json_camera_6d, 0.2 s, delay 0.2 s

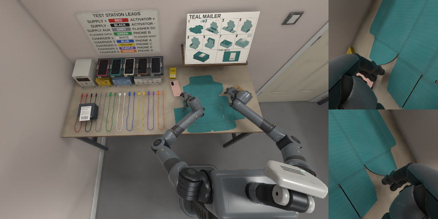R 516 -90 1208, 28 35 89, -34 -83 44, 96, tips 17 -13 122, 29 106 123, 6 107 125, -18 107 121. L 157 -51 1208, -33 39 86, -13 88 -45, 96, tips 17 13 122, 29 -106 123, 6 -107 125, -18 -107 121. Base. Camera 1940, -3 -41 -91
{"right": {"position": [0.516, -0.090, 1.208], "rotation": [-0.899, 0.424, 0.113, -0.338, -0.833, 0.438], "gripper": 0.096, "thumb": [0.017, -0.013, 0.122], "index": [0.029, 0.106, 0.123], "middle": [0.006, 0.107, 0.125], "ring": [-0.018, 0.107, 0.121]}, "left": {"position": [0.157, -0.051, 1.208], "rotation": [0.934, 0.261, 0.243, -0.129, 0.883, -0.451], "gripper": 0.096, "thumb": [0.017, 0.013, 0.122], "index": [0.029, -0.106, 0.123], "middle": [0.006, -0.107, 0.125], "ring": [-0.018, -0.107, 0.121]}, "base": [0.000, 0.000, 0.000]}

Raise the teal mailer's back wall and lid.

{"right": {"position": [0.515, -0.085, 1.220], "rotation": [-0.898, 0.424, 0.113, -0.339, -0.834, 0.435], "gripper": 0.096, "thumb": [0.017, -0.013, 0.122], "index": [0.029, 0.106, 0.124], "middle": [0.006, 0.107, 0.125], "ring": [-0.018, 0.107, 0.121]}, "left": {"position": [0.158, -0.046, 1.220], "rotation": [0.934, 0.261, 0.244, -0.129, 0.883, -0.451], "gripper": 0.096, "thumb": [0.017, 0.013, 0.122], "index": [0.029, -0.106, 0.123], "middle": [0.006, -0.107, 0.125], "ring": [-0.018, -0.107, 0.121]}, "base": [0.000, 0.000, 0.000]}
